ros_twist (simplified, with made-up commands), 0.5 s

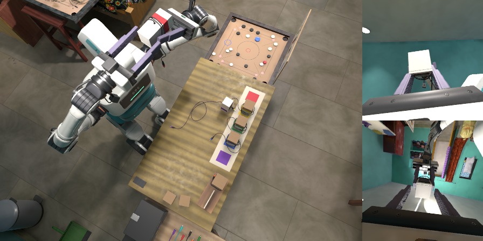R 301 54 801, 0 100 2, -100 0 0, 80. L 299 84 787, 0 -88 48, -100 0 0, 52. Base. Camera 719 -214 1416, -26 20 -95, 77 64 -7

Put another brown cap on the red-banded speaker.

right_twist: {linear: {x: 0.000, y: -0.021, z: -0.002}, angular: {x: 0.00, y: 0.00, z: 0.00}}
right_gripper: {position: 0.080}
left_twist: {linear: {x: 0.000, y: 0.000, z: -0.001}, angular: {x: 0.00, y: 0.00, z: 0.00}}
left_gripper: {position: 0.043}
cmd_vel: {linear: {x: 0.000, y: 0.000}, angular: {z: 0.000}}
